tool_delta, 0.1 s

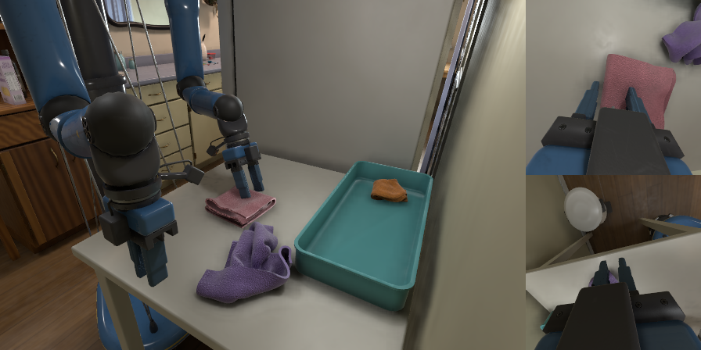R -167 326 326, 1 100 -5, -81 4 59, 20. L -28 389 678, 27 90 -35, -58 -14 -81, 50. Base. Camera 1218, 0 45 89, 100 0 0

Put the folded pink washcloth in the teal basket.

R500500500 L496499508500500500500 B500500500
